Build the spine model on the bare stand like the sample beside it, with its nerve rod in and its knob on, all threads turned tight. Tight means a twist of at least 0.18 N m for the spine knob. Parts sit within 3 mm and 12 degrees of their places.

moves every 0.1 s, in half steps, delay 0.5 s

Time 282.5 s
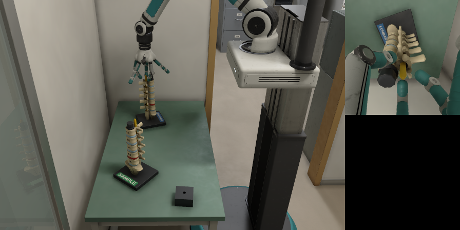C530 R461660627499600498440501580039t500473647i612464630m517522646r484523646l388463630e520519597

R505448497506500510500t500489500m507509500r493509500
R505454497510500517500t500488500m507510500r493510500
R507462498514502524500t500488500m507510500r493510500
R512458495517502529500t500489500m507510500r493510500
R515450491519500532500t500490500m507509500r493509500
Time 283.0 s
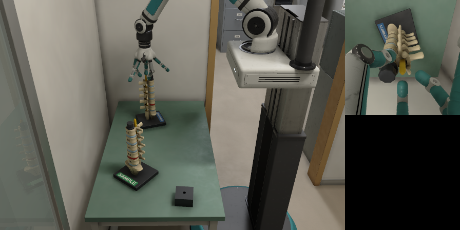C530 R461657627499600498440501580042t500471647i613463629m517523646r483524646l388463630e522517596

R522444487519500532500
R526442486519498532500
R528446487515498529500
R528452487512500524500
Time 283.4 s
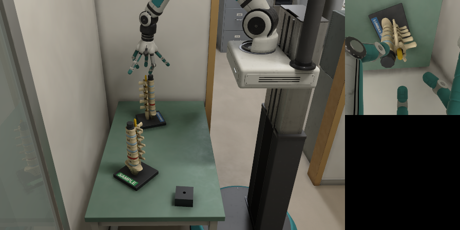C530 R461646627486599506442487580072t500456647i613463629m525535646r474535646l388463630e530508591

R526458488510500519500
R521466491506500516500
R514482495504500509500
R506494500
